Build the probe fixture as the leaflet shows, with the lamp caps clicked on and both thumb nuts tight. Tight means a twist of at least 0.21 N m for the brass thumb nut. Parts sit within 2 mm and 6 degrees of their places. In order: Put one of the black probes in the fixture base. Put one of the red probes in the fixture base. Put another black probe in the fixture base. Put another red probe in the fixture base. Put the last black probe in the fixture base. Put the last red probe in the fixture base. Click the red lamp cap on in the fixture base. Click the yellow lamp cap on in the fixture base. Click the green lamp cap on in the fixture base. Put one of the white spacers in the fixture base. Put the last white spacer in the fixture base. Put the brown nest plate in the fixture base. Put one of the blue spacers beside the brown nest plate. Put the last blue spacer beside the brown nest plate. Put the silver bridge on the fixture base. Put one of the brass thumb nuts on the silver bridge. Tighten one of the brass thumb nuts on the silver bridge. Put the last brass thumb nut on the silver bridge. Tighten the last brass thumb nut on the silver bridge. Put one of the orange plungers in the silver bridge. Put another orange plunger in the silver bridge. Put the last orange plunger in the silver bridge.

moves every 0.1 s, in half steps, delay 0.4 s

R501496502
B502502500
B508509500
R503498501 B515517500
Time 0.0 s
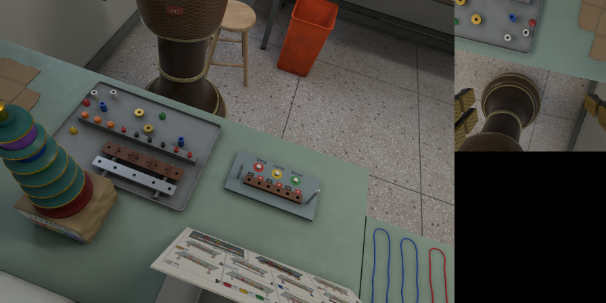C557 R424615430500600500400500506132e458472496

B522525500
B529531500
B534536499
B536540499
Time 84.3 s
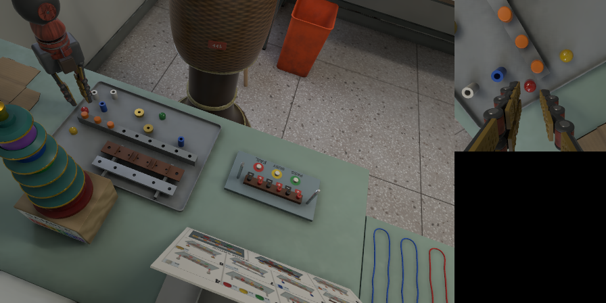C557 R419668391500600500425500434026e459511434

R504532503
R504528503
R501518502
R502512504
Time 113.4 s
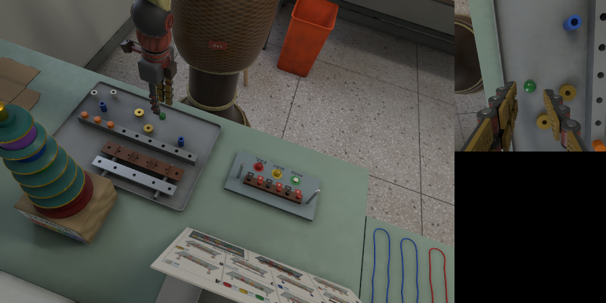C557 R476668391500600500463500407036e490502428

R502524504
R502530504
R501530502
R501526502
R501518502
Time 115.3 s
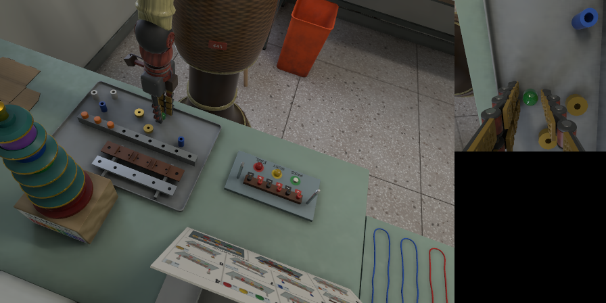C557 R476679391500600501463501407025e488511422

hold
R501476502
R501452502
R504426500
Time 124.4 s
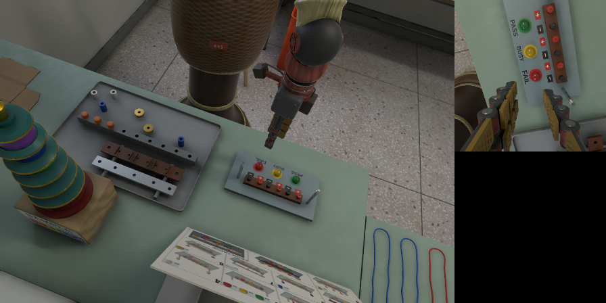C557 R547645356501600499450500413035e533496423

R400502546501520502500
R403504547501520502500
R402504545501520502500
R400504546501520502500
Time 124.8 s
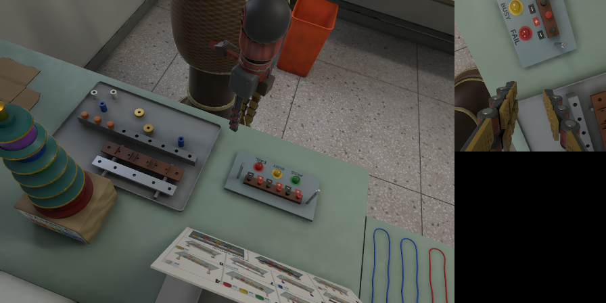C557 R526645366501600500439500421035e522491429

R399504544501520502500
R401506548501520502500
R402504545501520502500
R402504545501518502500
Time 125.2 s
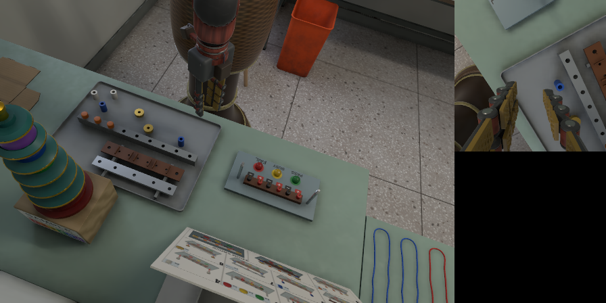C557 R505646376501600500427501431035e511489433

R402504545500518504500
R402506545500518504500
R401508543501518502500
R403514542501518502500
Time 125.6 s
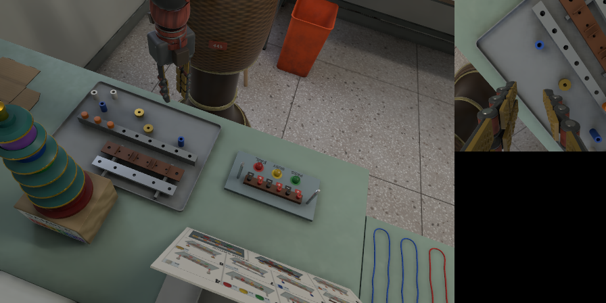C557 R484647386501600500418501443035e499488437

R404522542501516502500
R408532544501516502500
R419542539500514504500
R439556530500512504500
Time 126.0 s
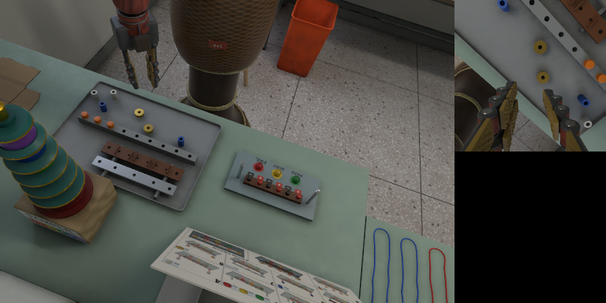C557 R463649396501600500411501455035e487489442

R461560521501510502500
R482550509501506502500
R495534503
R501514502
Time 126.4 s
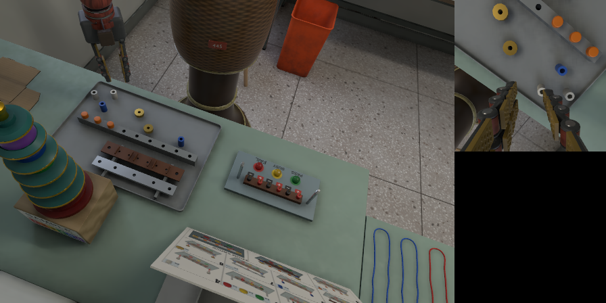C557 R443656405501600500406501465035e474495443

hold
hold
hold
hold
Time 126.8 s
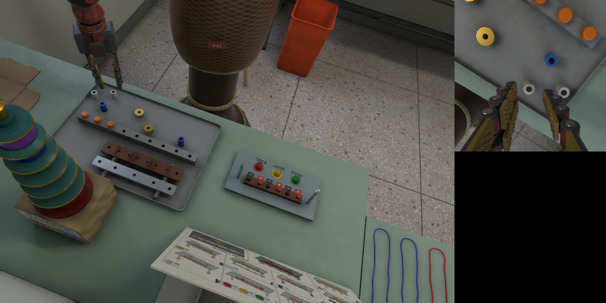C557 R437668407501600500405501470035e467504440

hold
R504498500
hold
hold
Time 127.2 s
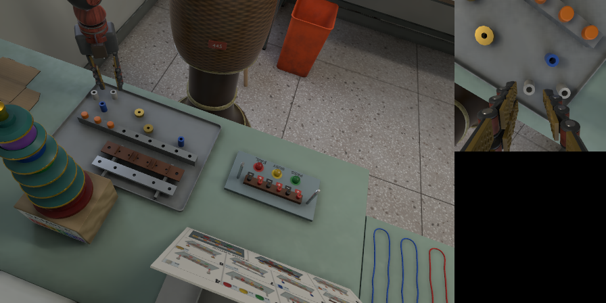C557 R437668407500600500405500470035e467504440

hold
R504506503
R504516503
R503526501
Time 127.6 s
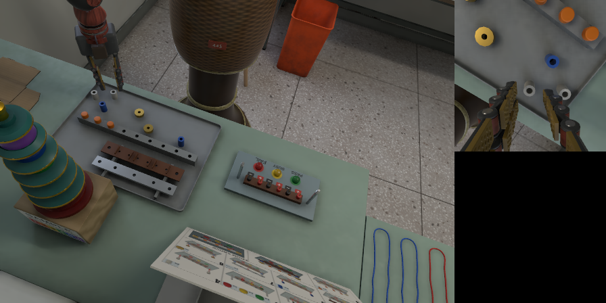C557 R437668407500600500405500470035e467504440

R503528501
R504522503
R501512502
R501504502
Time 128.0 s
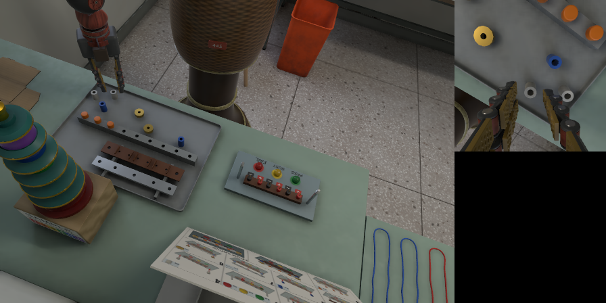C557 R438671407500600500405500470035e466506439

hold
hold
hold
hold
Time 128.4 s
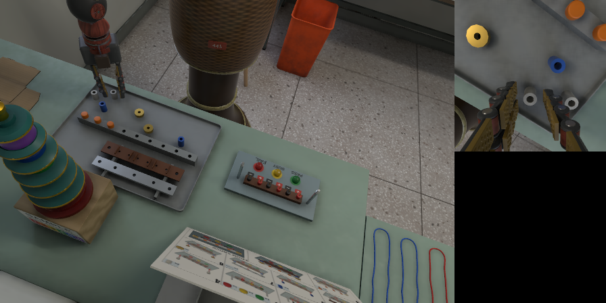C557 R438676407500600500405500470035e464510437

R502498504500500500465
hold
hold
R503496501
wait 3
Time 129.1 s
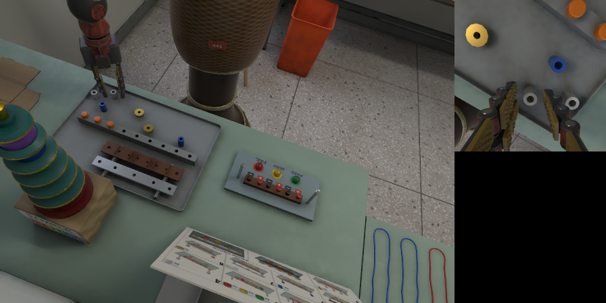C557 R438676407500600500405500470034e464510437

hold
R501496502
hold
hold
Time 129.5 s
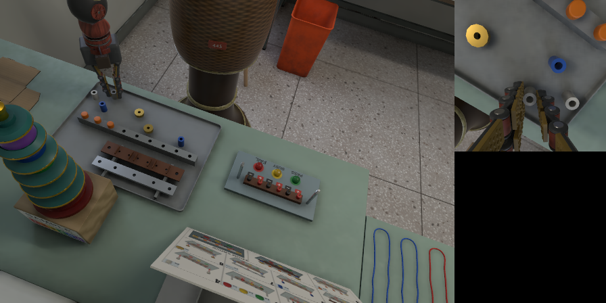C557 R438676407500600500405500470016e464510437

hold
R501478502
R503454501
R504430500500498500500
R512416496500494500500
R527414483500488500500
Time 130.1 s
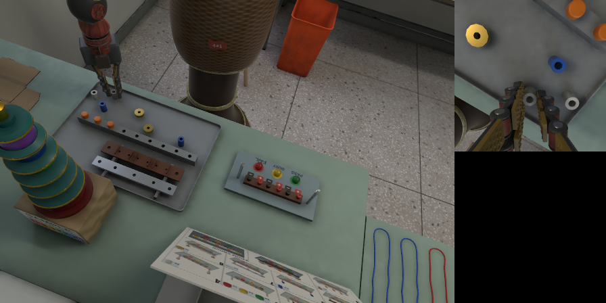C557 R438676407500600500405500470015e464510437

R546420471502484499500
R563432460502482499500
R577446453502480499500
R583460447499478498500
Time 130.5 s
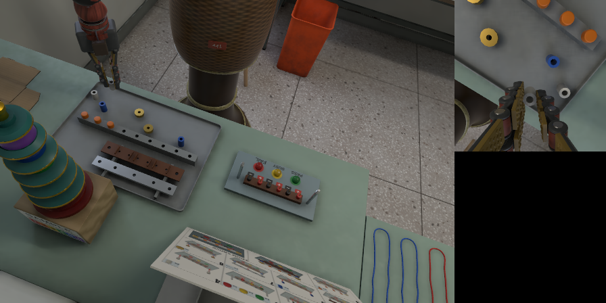C557 R439663407500600500405500468015e470500442

R585468446499476498500
R587474447499476498500
R589480446499476498500
R590484443499474498500
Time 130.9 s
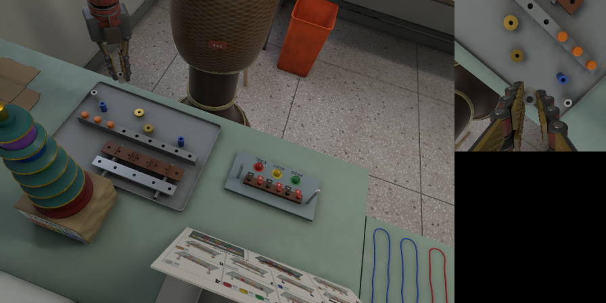C557 R451648398499600501410499456015e482490443

R589486442501474497500
R590490443501474497500
R590492443498474496500
R590492443498474496500
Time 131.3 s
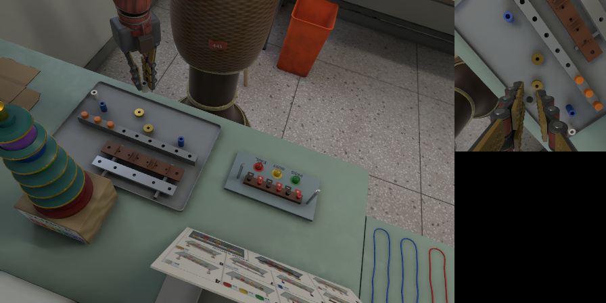C557 R469643386499600500419499441015e494487440

R590492443499476498500
R588494444499476498500
R587494443499476498500
R588494444499476498500
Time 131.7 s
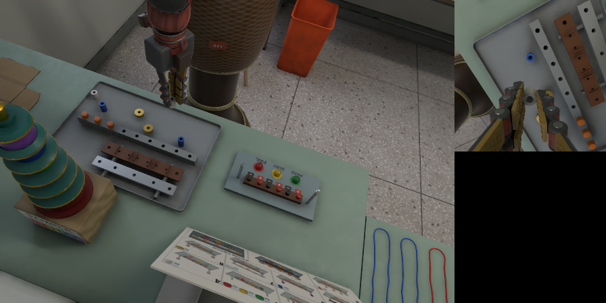C557 R488641373499600501432500427015e503488434

R588498444499476498500
R586504445499478498500
R583512447498480496500
R570526456498484496500
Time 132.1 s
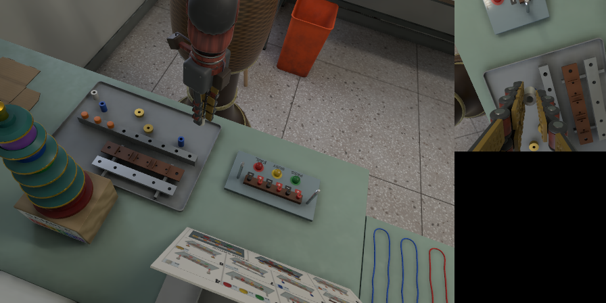C557 R507640360499600501446500416015e513491428

R550538467499488498500
R526540482497492499500
R509534495497494499500
R499518503
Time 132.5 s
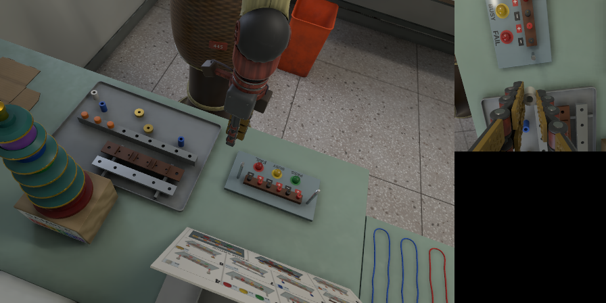C557 R526641347499600501461501408015e522497420

R497502504
hold
hold
hold
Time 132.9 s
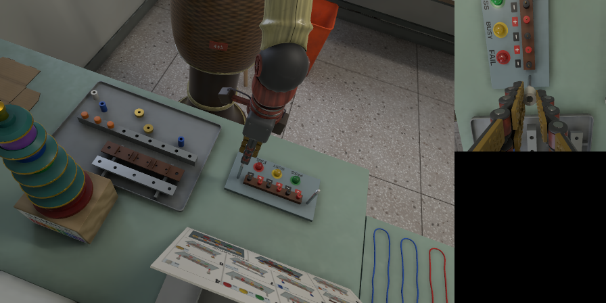C557 R534650342499600501468501405015e526504414

hold
R496496502
R495496503
hold
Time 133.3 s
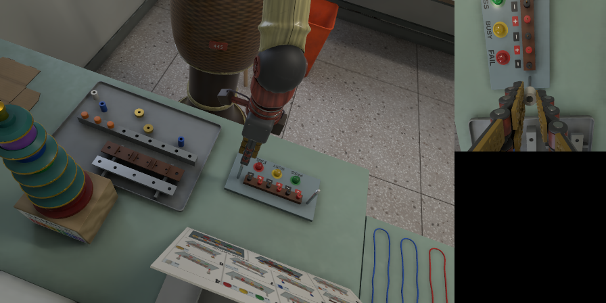C557 R534650342500600500468500405015e526504414

hold
hold
R497500504
R497504504
R496506505
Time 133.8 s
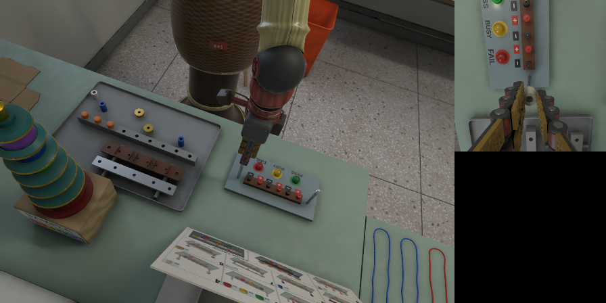C557 R533650342500600500468500405015e526504414

R496508505
R497508504
R499508503
R499508503
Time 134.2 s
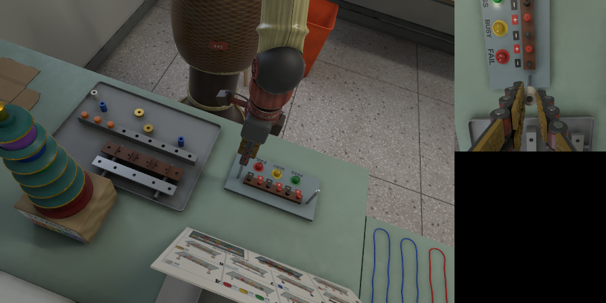C557 R533651342500600500468500405015e526505414

R499508503
R498508501
R496508502
R497506504
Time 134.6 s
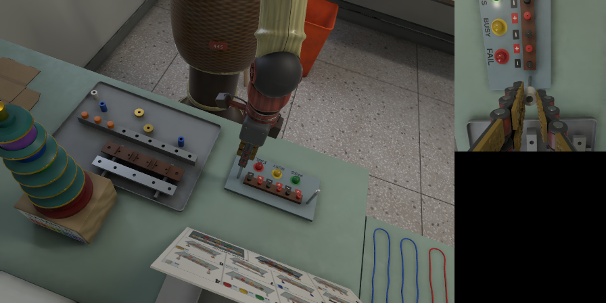C557 R533654343500600500468500405015e526506413

R497504504
hold
hold
hold
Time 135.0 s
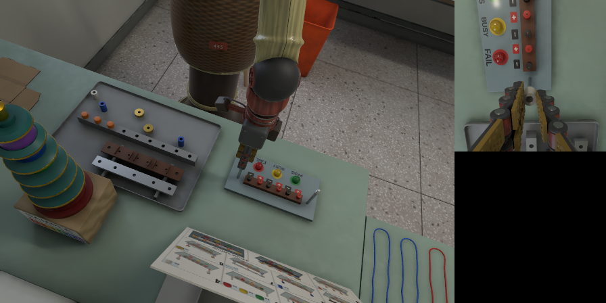C557 R533656342500600500468500405015e526508412

R499506503
R499516503
R499528503
R499534503
R499540503
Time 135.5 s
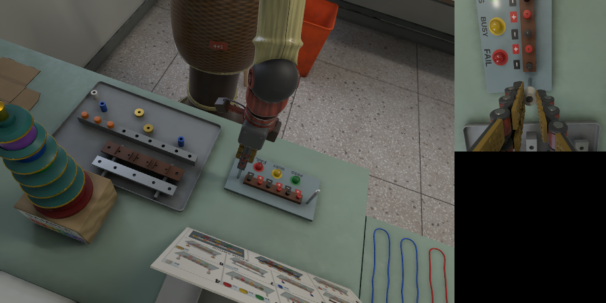C557 R533658343500600500468500405015e526509411

R497542504
R496536502
R497528504
R499518503
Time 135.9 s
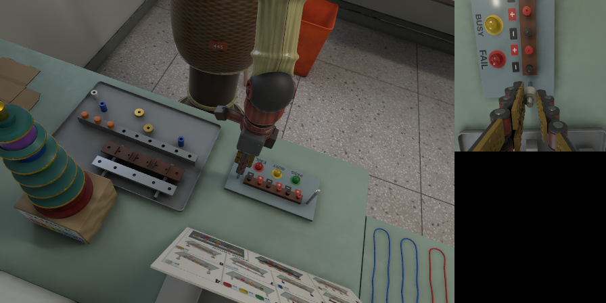C557 R533664343500600501468500405015e527513409

R499510503
R499504503
hold
hold
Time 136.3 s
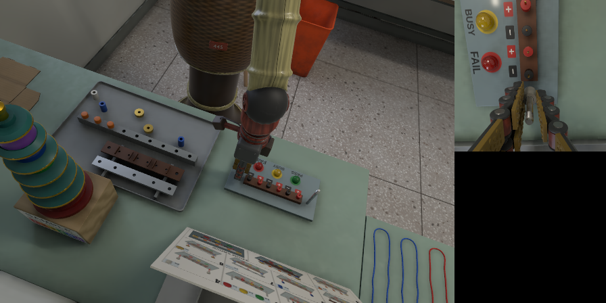C557 R533673343500600500468500405015e527519405

R498496501
hold
hold
hold
R497496504500500500519
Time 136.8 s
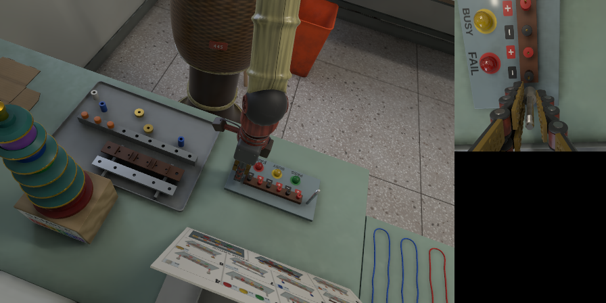C557 R533674343499600500468500405015e527520405

hold
R499498503
hold
R498496501499500498500
R498496501
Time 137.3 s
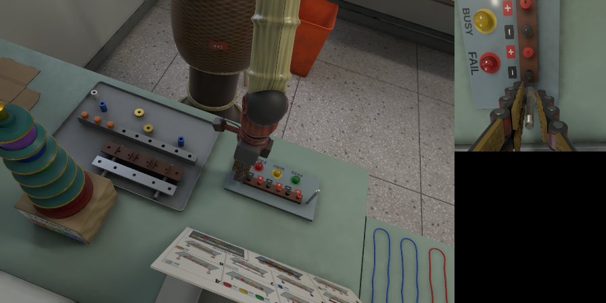C557 R533674343499600501468500405015e527520405

hold
hold
hold
R499494503
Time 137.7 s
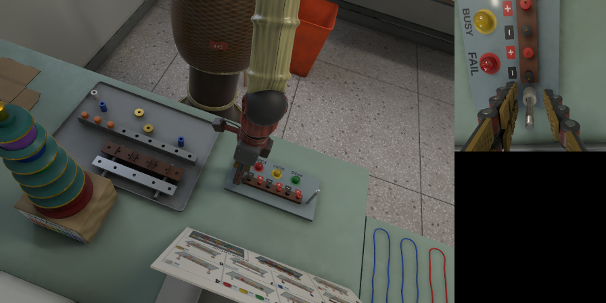C557 R533674342500600500468500405035e527520405

hold
R496480502
R496462502
R498434501
R499414503
R490406507500504500500
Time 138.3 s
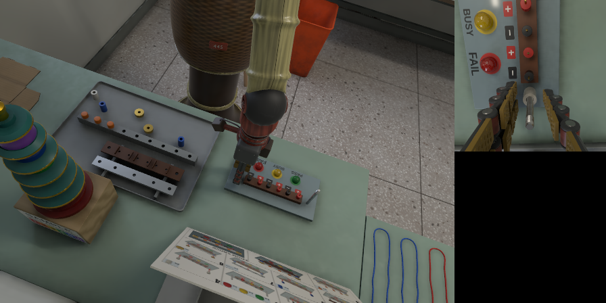C557 R533673343500600500468500405035e527520405

R476414515500510500500
R450432526502514499500
R428450538503518501500
R413468549503520501500
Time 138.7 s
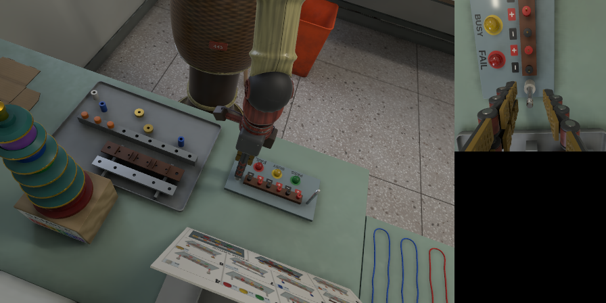C557 R533659343500600500468500405035e526507412

R407480551500520500500
R405490555500522500500
R403496556501524502500
R405500555501524502500
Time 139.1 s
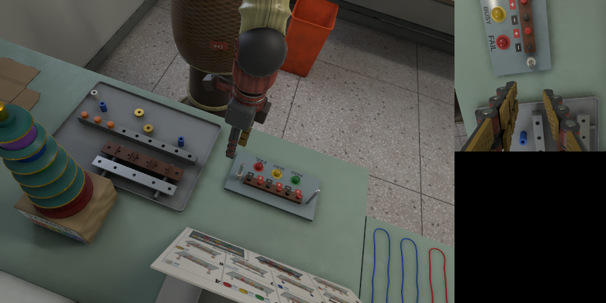C557 R524647348500600500459500409035e521499419

R404502553501524502500
R403504556501526502500
R405506555501526502500
R404506553501526502500
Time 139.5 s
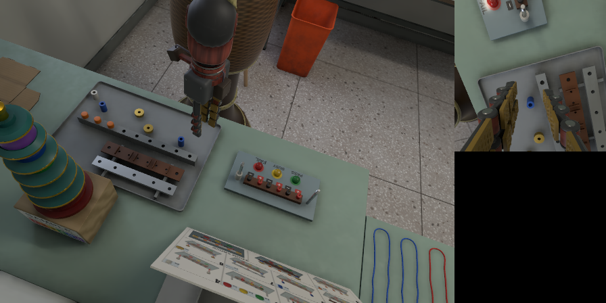C557 R503644360501600500444500417035e510493426

R404506553501526502500
R405506555501526502500
R405506555501526502500
R406506554501524502500
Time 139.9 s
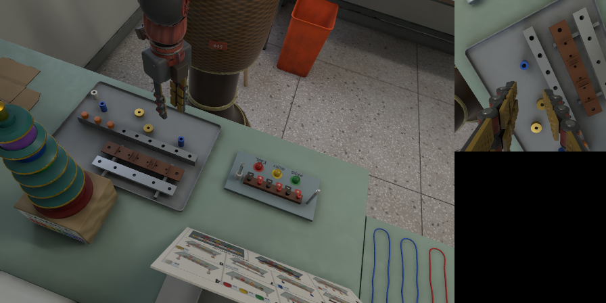C557 R483646371501600500430500429035e499491431

R406508554501524502500
R406512554502524504500
R407518551502524504500
R411528549501522502500
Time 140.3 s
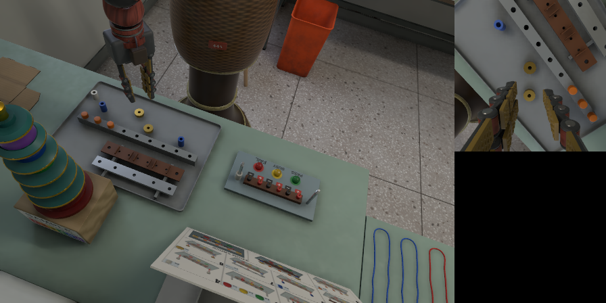C557 R462647383501600499417501444035e488491437

R413536548501520502500
R428548543501518502500
R449560532499516503500
R472558519500510504500
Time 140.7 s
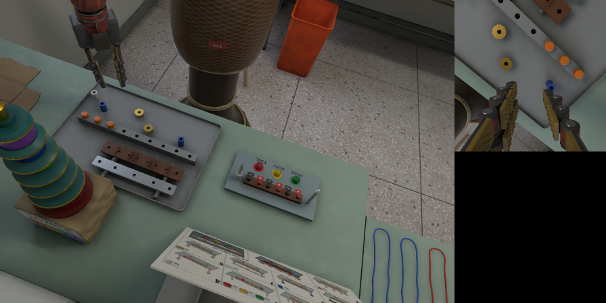C557 R442650395501600500408501460035e476494441

R490546507502506504500
R501526502
hold
hold
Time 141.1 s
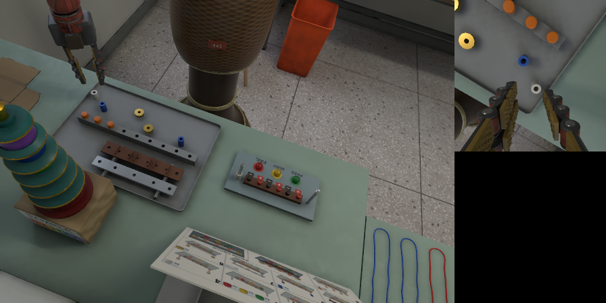C557 R426661404501600500404501473035e463502442

R501496502
hold
hold
hold
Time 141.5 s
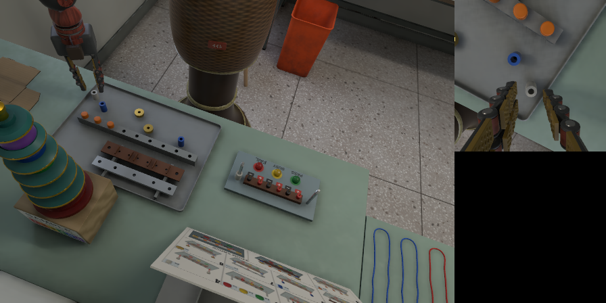C557 R424668405500600501403500476035e461507440

R505496502
hold
hold
hold
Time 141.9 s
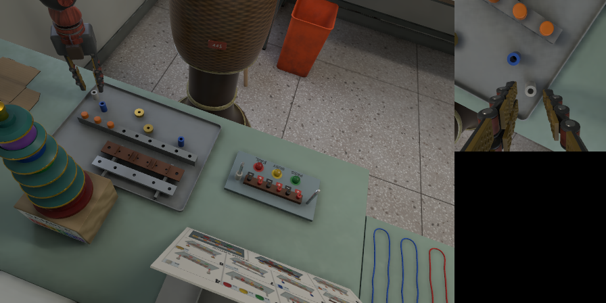C557 R424668405500600501403500476035e461507440

R501506502
R499516503
R499526503
R499528503
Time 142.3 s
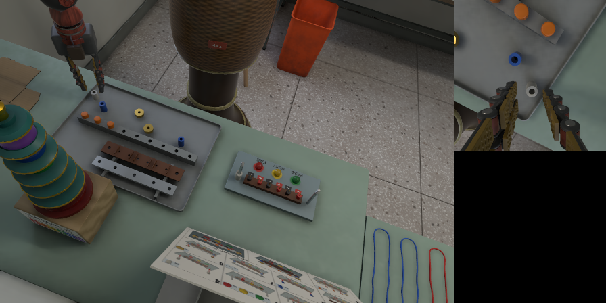C557 R425668405500600501403500476035e461507440

R501522502498500501500
R502514504
R502504504
hold
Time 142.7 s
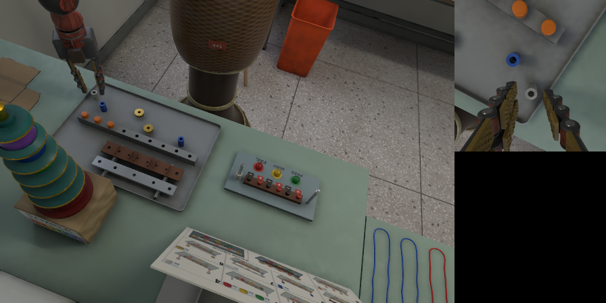C557 R424672405500600501403501476035e459510439

hold
hold
R503498501500500500466
hold
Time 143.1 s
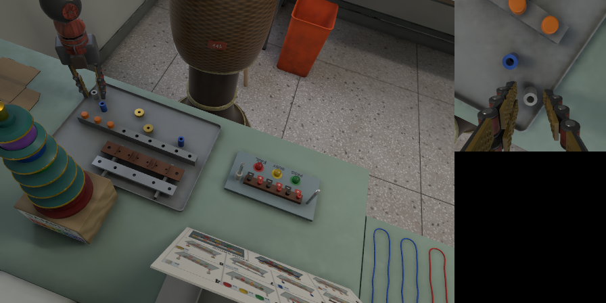C557 R424676405500600500403500476035e458513438

hold
hold
hold
hold
hold
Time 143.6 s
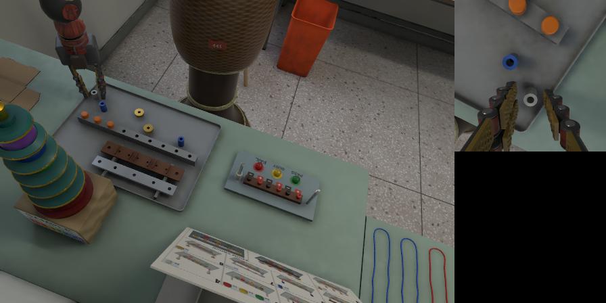C557 R424676405500600500403500476033e458513438

hold
R501496502
hold
hold
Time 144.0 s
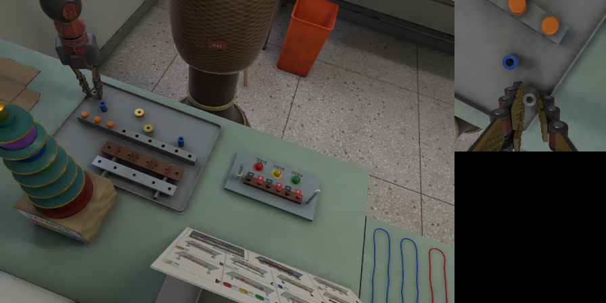C557 R424676405500600500403500476016e458513438

hold
R503476501
R503450501
R506422499500496500500
R516410496500494500500
R537408485500490500500
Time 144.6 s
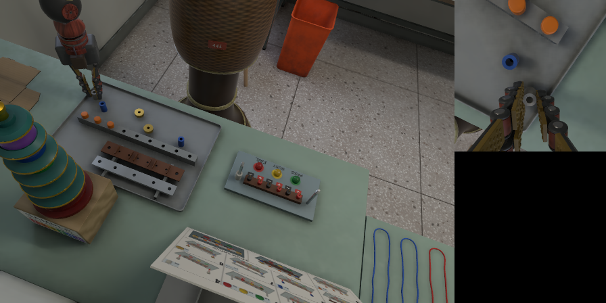C557 R424676405500600500403500476015e458513438

R560418473502488499500
R580436462502486499500
R590452457501484497500
R597464456501484497500
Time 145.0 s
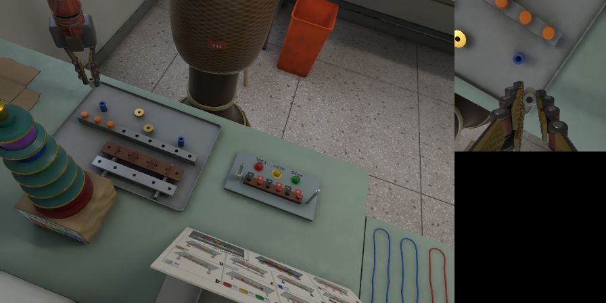C557 R426659404499600500404499473015e464502442

R598470455499484498500
R600478454499482498500
R603482455499482498500
R604488452499482498500
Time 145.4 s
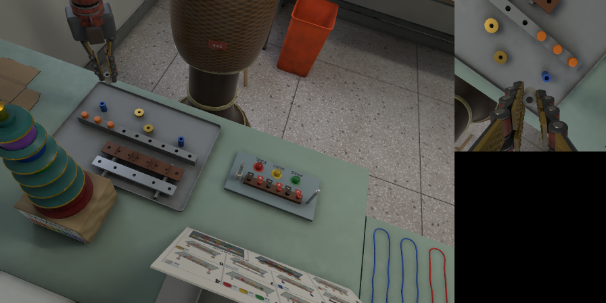C557 R444647395499600500407499462015e477492443

R604490452499482498500
R604492452501480497500
R602494453498480496500
R602494453498480496500
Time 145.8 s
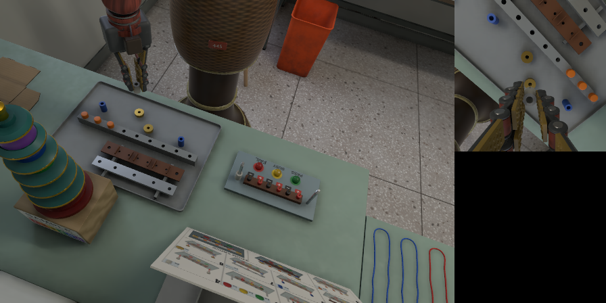C557 R465643385499600500413499451015e490488440

R602494453499480498500
R602494453499480498500
R602496453499480498500
R601494451499480498500
